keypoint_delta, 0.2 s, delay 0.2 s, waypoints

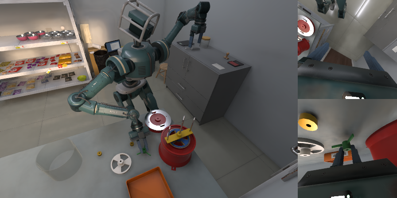R -16 730 394, 30 74 -60, 90 0 44, 23. L 325 335 972, 0 100 0, 70 0 72, 110. Base. Camera 775, 1 66 75, 100 -1 0

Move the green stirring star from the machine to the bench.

R500517501520499509480499489 L500500499 B500500500
